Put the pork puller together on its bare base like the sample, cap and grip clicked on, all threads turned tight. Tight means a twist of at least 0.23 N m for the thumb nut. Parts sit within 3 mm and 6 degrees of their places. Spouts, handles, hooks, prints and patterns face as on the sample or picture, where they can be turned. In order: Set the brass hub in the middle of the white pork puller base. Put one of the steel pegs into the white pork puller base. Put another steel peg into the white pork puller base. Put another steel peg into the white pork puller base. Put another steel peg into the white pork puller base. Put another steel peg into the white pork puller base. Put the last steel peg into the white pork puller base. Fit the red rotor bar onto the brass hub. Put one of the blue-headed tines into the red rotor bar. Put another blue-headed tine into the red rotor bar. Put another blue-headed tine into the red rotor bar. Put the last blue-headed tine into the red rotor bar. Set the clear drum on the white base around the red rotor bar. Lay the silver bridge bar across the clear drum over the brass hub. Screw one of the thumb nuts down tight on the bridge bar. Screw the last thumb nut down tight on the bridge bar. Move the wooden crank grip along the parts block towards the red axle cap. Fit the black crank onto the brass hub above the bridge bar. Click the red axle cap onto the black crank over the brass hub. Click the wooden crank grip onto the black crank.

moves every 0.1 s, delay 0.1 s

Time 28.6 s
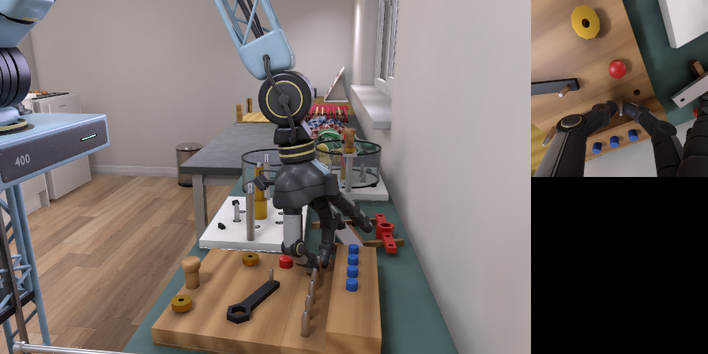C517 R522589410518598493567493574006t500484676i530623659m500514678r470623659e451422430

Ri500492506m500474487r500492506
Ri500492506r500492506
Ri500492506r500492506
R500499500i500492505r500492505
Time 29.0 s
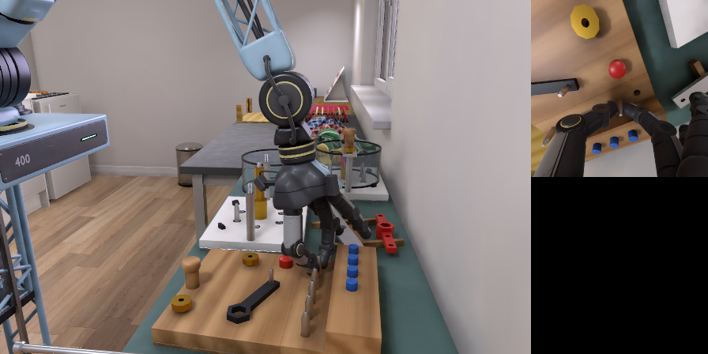C517 R522589410518598493567493574005t500485675i530613666m500514678r470614666e451422430

R500493500i500492505r500492505
R500486500i500492505r500492505
R499477502500502500500i500492505r500492505
R497470505500504501500i500492504
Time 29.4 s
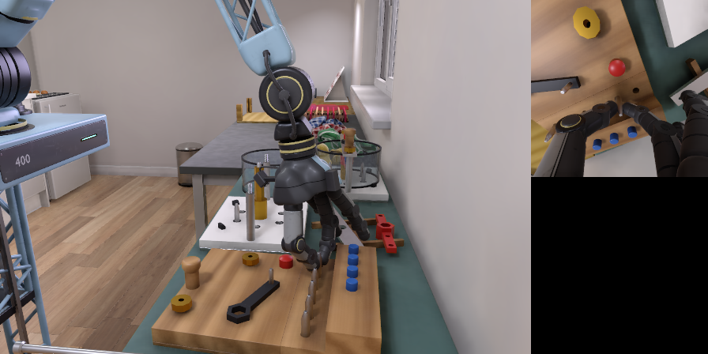C517 R522585410518598493567493574005t500485675i530604672m500514678r470604672e447418431

R492463516500506501500
R488458527500508500500
R484456537500510500500i500497501e466472540
R481458542500510500500e463474537
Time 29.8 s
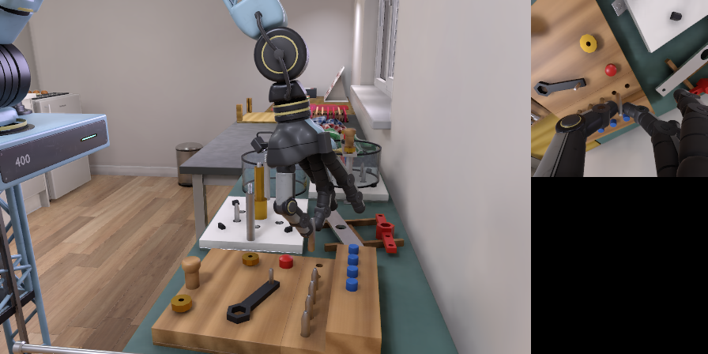C517 R518568419517598492574493567005t500485675i530597675m500514678r470600675e434407443

R480462545500510501500e461477528
R479465545500510501500e461480524
R478468547500510501500e463483521
R477470550500511501500e464485519
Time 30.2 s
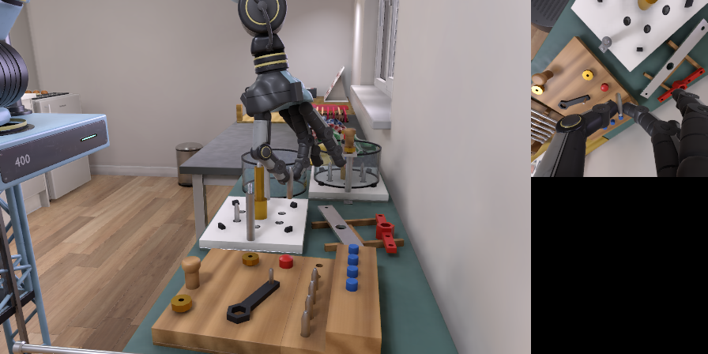C517 R509551438516598489584492554005t500485675i530595676m500514678r470599675e417398454

R476475553500511501500e467488518
R475480556500511501500
R474490557500511501500
R473500558500511501500
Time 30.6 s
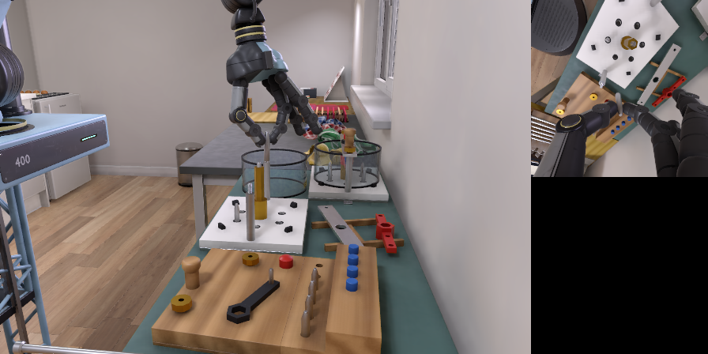C517 R498541462514598487592493539005t500485675i530595676m500514678r470599675e404393462

R476517554500511500500
R479533547500510500500
R484543534501507501500
R490546522501505501500
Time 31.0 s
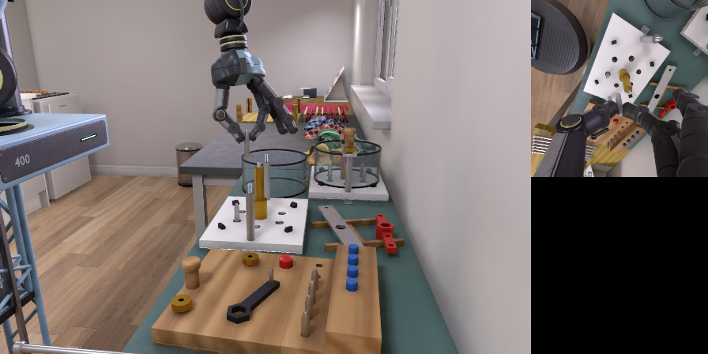C517 R488551484511598484597493525005t500485675i530595676m500514678r470599675e409397473

R494542512
R497536506
R498529503
R499524501
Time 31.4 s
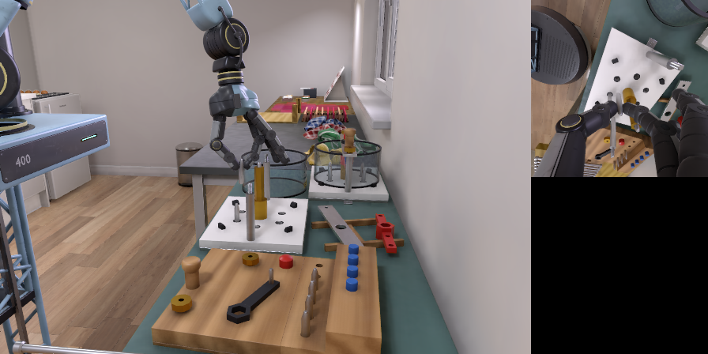C517 R485569489510598484597494522005t500485675i530595676m500514678r470599675e419404482

R500522501
R500522500
R500519500
R499515500
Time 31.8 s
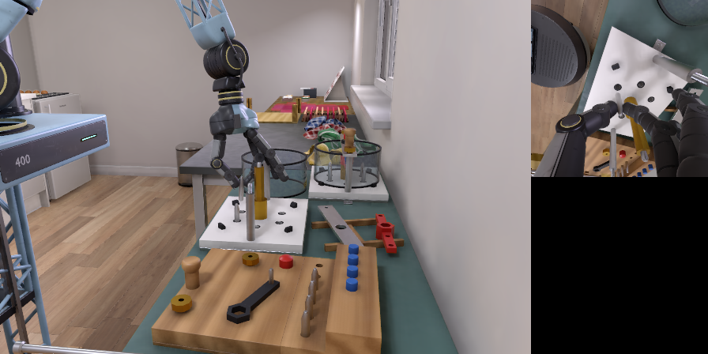C517 R485579489510598484597494522005t500485675i530595676m500514678r470599675e426409487

R499508500
hold
R500500499
hold
